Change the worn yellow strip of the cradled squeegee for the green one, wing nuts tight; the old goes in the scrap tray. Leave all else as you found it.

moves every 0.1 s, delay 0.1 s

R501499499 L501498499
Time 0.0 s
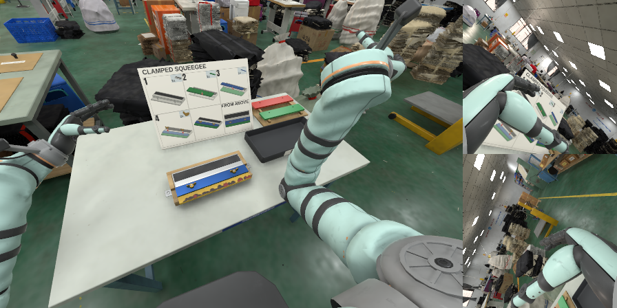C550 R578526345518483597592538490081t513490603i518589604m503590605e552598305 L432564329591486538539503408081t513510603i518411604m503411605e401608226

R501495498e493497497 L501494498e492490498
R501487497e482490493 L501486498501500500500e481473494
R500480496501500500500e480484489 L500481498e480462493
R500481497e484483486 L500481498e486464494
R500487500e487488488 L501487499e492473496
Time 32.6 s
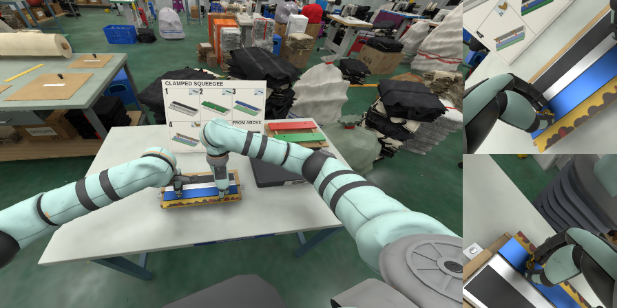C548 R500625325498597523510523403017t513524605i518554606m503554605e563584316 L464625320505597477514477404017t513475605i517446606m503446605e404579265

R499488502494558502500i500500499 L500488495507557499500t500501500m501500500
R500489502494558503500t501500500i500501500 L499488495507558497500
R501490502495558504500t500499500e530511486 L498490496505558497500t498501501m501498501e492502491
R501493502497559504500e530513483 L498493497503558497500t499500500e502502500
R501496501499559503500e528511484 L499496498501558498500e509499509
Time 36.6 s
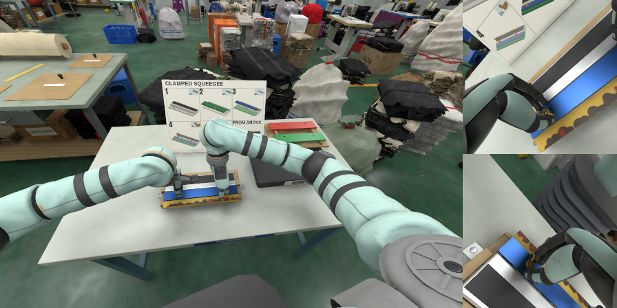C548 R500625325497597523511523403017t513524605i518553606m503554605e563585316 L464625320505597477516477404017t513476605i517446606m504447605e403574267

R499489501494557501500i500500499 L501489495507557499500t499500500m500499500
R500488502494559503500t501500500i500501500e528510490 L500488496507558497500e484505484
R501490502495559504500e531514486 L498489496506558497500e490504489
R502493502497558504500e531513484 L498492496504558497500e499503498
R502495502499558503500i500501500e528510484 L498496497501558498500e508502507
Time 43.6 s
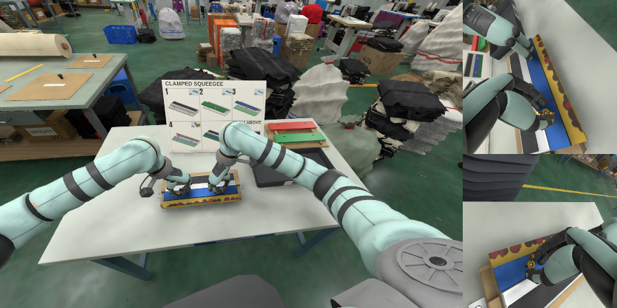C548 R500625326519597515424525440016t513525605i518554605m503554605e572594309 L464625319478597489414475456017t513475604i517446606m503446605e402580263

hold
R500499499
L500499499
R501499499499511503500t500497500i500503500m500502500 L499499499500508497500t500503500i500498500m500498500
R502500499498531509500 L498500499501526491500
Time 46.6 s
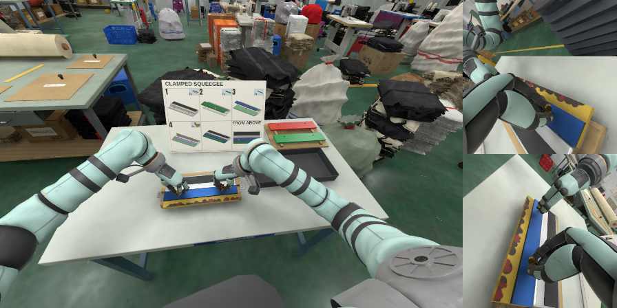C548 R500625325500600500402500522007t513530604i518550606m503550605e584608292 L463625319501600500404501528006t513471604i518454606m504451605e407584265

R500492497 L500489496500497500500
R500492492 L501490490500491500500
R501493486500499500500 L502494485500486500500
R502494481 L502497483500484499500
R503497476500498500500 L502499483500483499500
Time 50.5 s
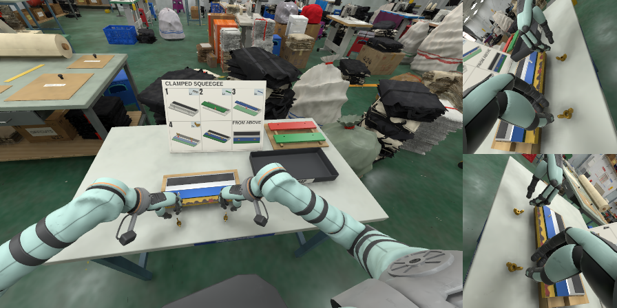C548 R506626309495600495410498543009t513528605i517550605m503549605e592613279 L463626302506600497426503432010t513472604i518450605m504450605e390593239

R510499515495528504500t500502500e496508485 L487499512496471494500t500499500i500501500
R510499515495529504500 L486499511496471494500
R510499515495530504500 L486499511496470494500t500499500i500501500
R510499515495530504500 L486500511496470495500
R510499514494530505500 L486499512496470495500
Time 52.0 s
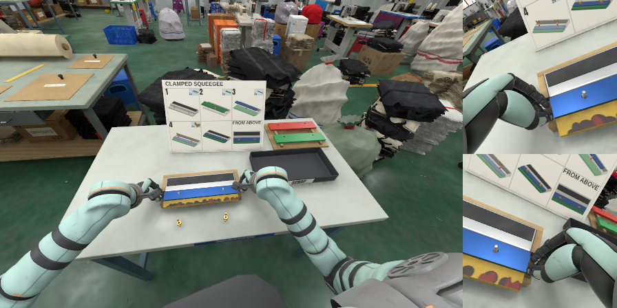C548 R515630328466594495511509599006t513530605i517548605m503548605e577624264 L448630317534594505539491408006t513470604i518452605m504451605e399605235

hold
R498498499
R498496499i501500500 L503496499
R498493498t502499500 L503493499
R498489498 L502489499
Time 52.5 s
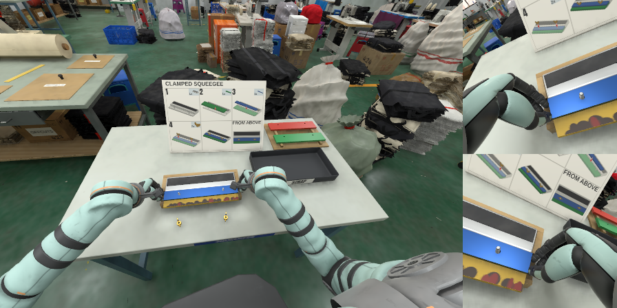C548 R515630327467594496511509599005t512531605i517549606m503548605e576625264 L449630318533594505540491409006t512470604i518451605m504451605e400605236

R498487498t502498500 L502487499
R498487499 L502487499
R498488499 L503488499t502501501
R498492499t503498501 L503492499
Lt503501501
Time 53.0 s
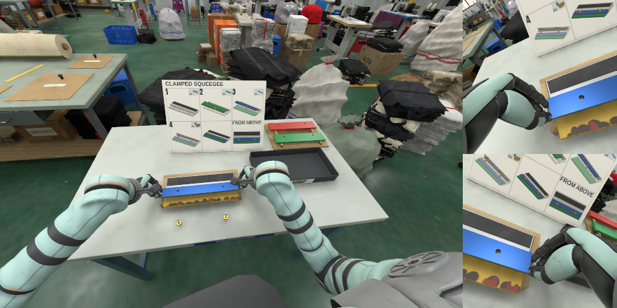C548 R515624327467594496511509599006t512530604i518549605m503548605e572625266 L449624318533594505540491409006t511469604i518451605m504451605e399604238

Li500501500
R499498498 Lt503502500
R498498500 L502498501t504502500
R496498511498500500500t504498501 L501498512499500499500
R495498523497500500500t504498500 L499498523498500499500t504502500
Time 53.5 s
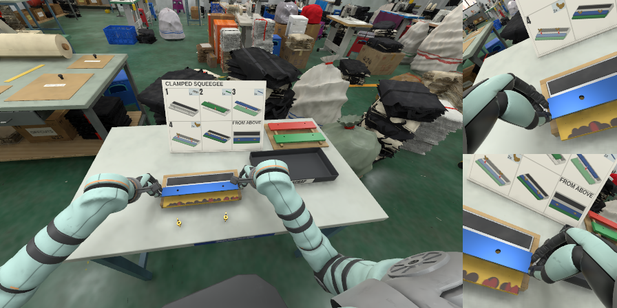C548 R514624328467594495511509599006t512530604i518549605m503548605e571625266 L449624319533594505540491409006t511470604i518451606m504451605e399603238

R494499528 L498498528497500500500
R495500527498500501500 L499498528498501500500i500501499
R496503520498500501500t505498501 L500502520499501499500t505502501
R497507512i500499499 L501507511
R497507504t505498501 L501508505500500500500t504501501
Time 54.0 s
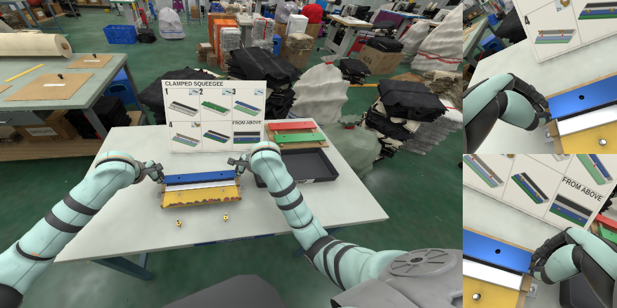C548 R513626341467594490511514598006t512530604i518549605m503548605e568622276 L447625331534594500539486409006t511470604i517451605m504451605e402600247

R498506500 L502506501t502500500
R501503499 L500503499
R505500499i500499500 L497500498
R508499500 L493499498t501500500
R509498501i500500501 L491499498
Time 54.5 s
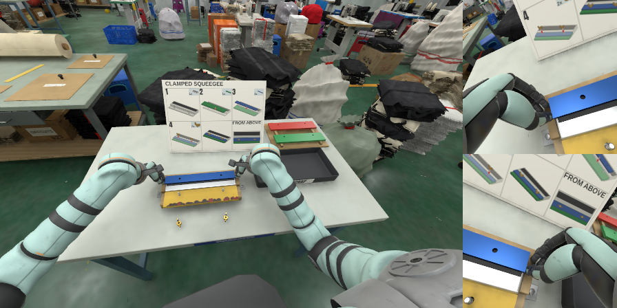C548 R514628342466594491511514598007t516529605i518548605m503548605e570622276 L446628332534594501539486409006t513470604i517452605m504451605e403600247

R506498500t498501500i500501501 L493499498
Rt496501500 Li500499500
L500498499
hold
hold
hold
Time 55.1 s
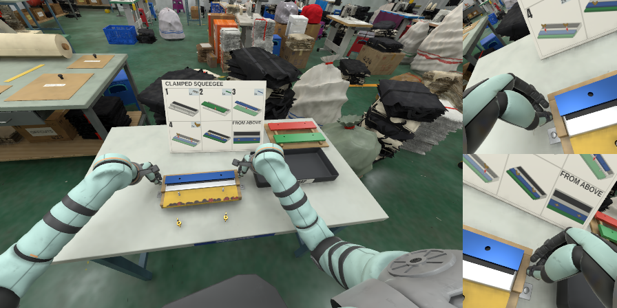C548 R516628343466594491511513598006t513529605i518549606m503548605e571622275 L443628332534594501539486409006t513470604i518451605m504451605e402600246

L501498499
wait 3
R501498483502497500500t500497500i500504500m500504500 L504497483502502500500m500499500
R502497466504495500500e515506477 L508497466504504500500t500502500i500498500m500498500
R503497460505495501500 L508497460505505500500t500504500i500497500m500496500
R503499463504496501500 L507500464505505500500
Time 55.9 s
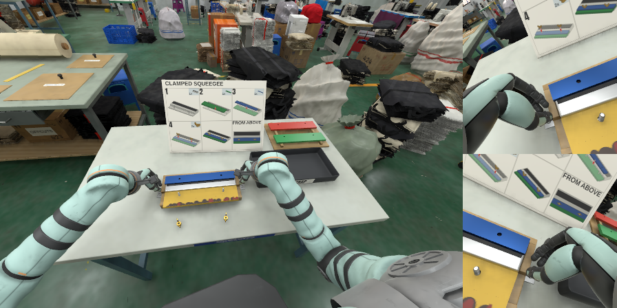C548 R516628333467594493506509599012t513527605i518552606m503552605e575623270 L446628323534594503536490407007t513470604i518450605m504450605e399602240

R501506476502497500500 L505507478i500498501
R500512491 L502512492
R498510499 L503509499
R496503499 L505503500
R495498498 L506499499
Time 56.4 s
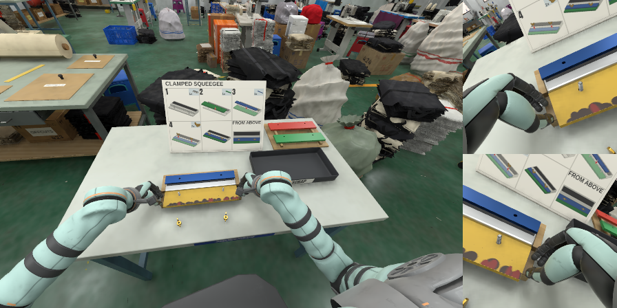C548 R516632326467594495503507600013t513527605i518553606m503552605e580624261 L448632316534594505532493406013t513473604i518448606m504447605e398606231

R495497498 L505498499
R497498498 L503498499
Rt501499500 L503498500t501501501
R499496499 L503495500
R499493499 L503492499
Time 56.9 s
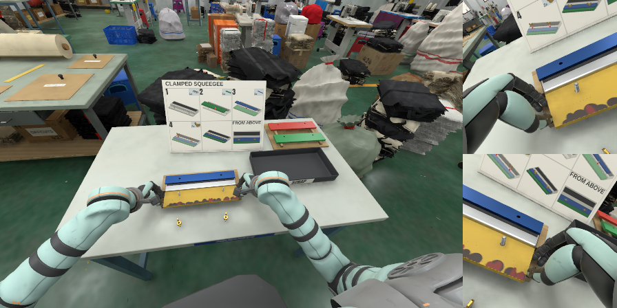C548 R515632325467594495503507600013t512527605i517553606m503552605e578625261 L449632316534594505533493406013t511473604i517448606m504447605e399606232

R498490499t502499500 L502490499i501500499
R498488499 L502488499t502502500
R499487499i501499499 L502487499t503502500
R499487498t502499500 L502488499i501500500
R498488499 L502488500i501500500
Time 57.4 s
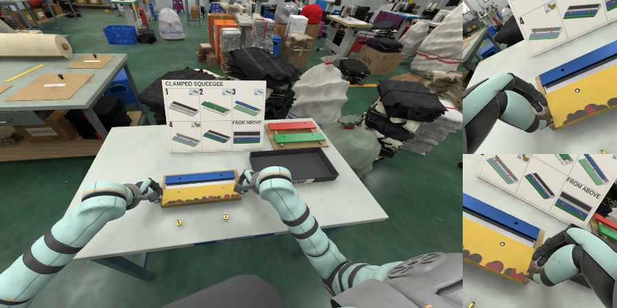C548 R515627326467594495503507600014t512526604i517553605m503552605e576625263 L449627316534594505533493406014t512474604i517447605m504447605e398605234

R498489499t503499500 L502488499t503502501
R498492499 L503492499
Lt504502501i501500501
R498498498t503499500
hold
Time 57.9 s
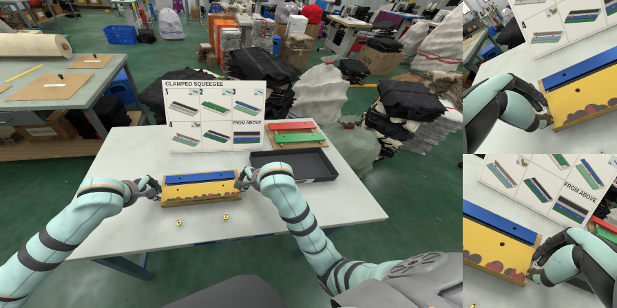C548 R515623326467594495503507600014t512526604i518553605m503552605e573625264 L449623316534594505533493406014t512474605i518447605m504447605e398603235

R498498500i501499500 L502498501
R496498511499499501500t504499500e499497514 L501498511
R494499522498499501500e495494523 L499497523498501499500t504502500
R493499528497500500500i501499501e491493525 L498498529497500499500
R493499528497500500500t501500500i500501500 L499498529497500499500i501499500
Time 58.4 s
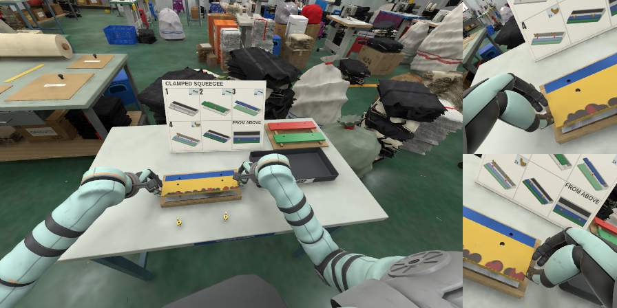C548 R514623332467594493503509600014t512526604i518553605m503552605e572624269 L448623323534594503532491406014t512474604i518448606m504447605e398602240

R494500524 L499500525
R495502519499500501500 L500502519499500500500
R496504510 L501504510t504502501
R498505503 L502505503
R501503499 L500502499
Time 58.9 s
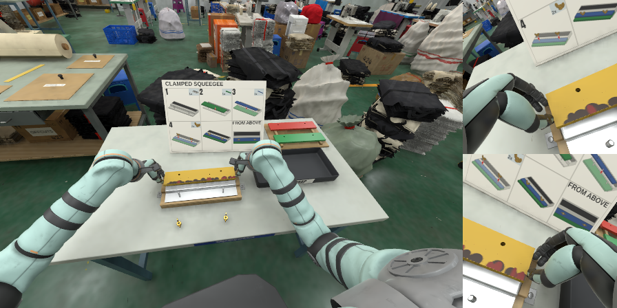C548 R512626342467594489503512599014t511527604i517554605m503552605e570621277 L446626332534594499533488406014t513474604i518448605m504447605e402599248

R504500499 L497499498i500499500
R507499500i500499500 L493498498
R509498501 L491499499t501500500i499500500
R507498500 L494499499t498499499
Rt500500501 Lt497498499
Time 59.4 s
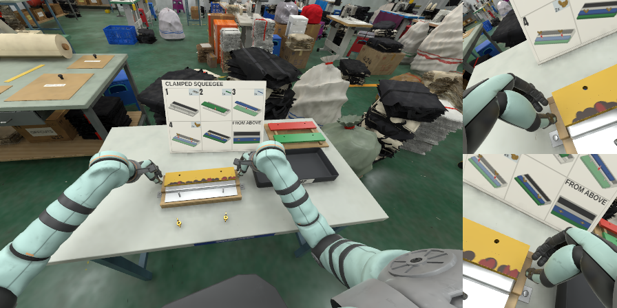C548 R515626343467594490503512599014t513526604i517553605m503552605e572621277 L443626332534594500533488406016t516476605i518447605m504447605e401599246

Rt500499500i500501500
hold
R500498499t500497500i500503500m500504500 L500496498500501500500t499500500
R496494499500499501500t500492501i500508501m500509500 L500484496501503500500
R493489498t500486501i500513501m500514500 L500472494503505500500
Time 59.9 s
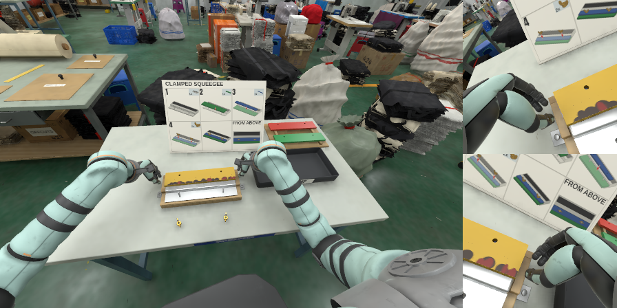C548 R515626343466594490503512599018t513524604i517555605m503554605e572621277 L443625332534594500532488406014t513474604i518447605m504447605e400599246

R491487497501499502500t500483500i500517500m500517500 L500473491505507501500
R491487497501498502500t500481500i500518500m500518500 L500481488506510502500
R489489497501498502500t500483500i500516500m500516500 L501488485507513502500
R487492498501498503500i500510500 L501492483508515502500
R485496497501498504500 L500493482508516502500
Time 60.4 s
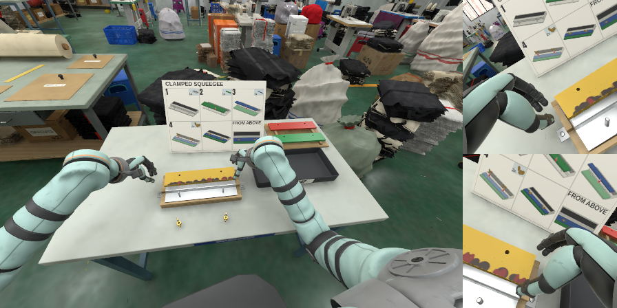C548 R509621342463593490499511599066t513500605i518579606m503578606e569620279 L443615326532595504514500401014t513474604i518447605m504447605e395596242

R483498496502498504500t500499499 L500494481509516502500
R482499496502498504500 L501495481509517502500e492504478
R482499496502497504500 L501495481509517502500e493503479
R483500496502497505500 L501494481509517502500e492500479
R483500496501498505500 L501494480509517502500e491498479
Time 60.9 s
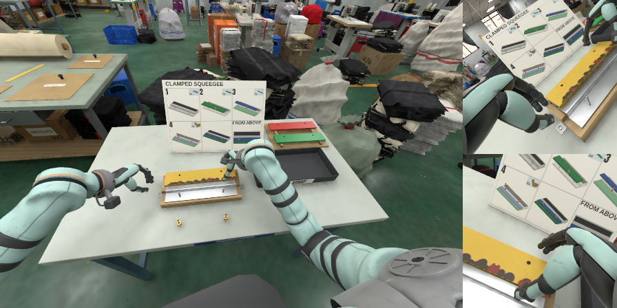C548 R500620341457590491494507600071t513498604i518581606m503581606e565621279 L443612317530595511482517403014t513474604i518447605m504447605e390597230

R483499496501498504500 L501495480509517502500e491498480
R482499497502497504500 L501495481509517502500e492497481
R482499497502497504500 L500494481509517502500e493496482
R483499496502497504500 L501494481510518502500
R483499496502498505500 L501495481510518503500
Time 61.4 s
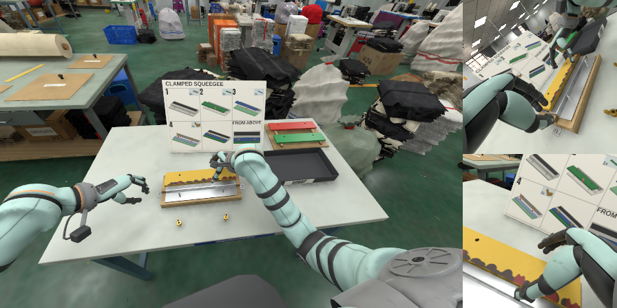C548 R489621339451587491489504599071t513497604i518581606m503581606e562621278 L444610306530594518452532418014t513474604i518447605m504447605e385596219

R483499497501498505500 L501495481509517503500
R482499496501497504500 L501495481509517502500
R484499497502498504500e500498505 L501495482508516502500
R491500498501499503500e504497506 L501496489505510501500
R498499499 L501498496
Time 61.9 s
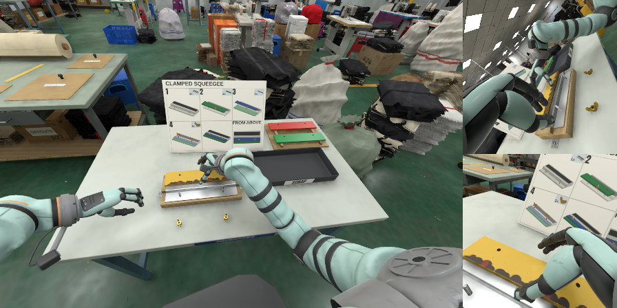C548 R480621338445583491485501599071t513497604i518581606m503581606e560621279 L444607297533591525429541443014t513474604i518447605m504447605e383593211

R501498499
hold
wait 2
R502499500
hold
hold
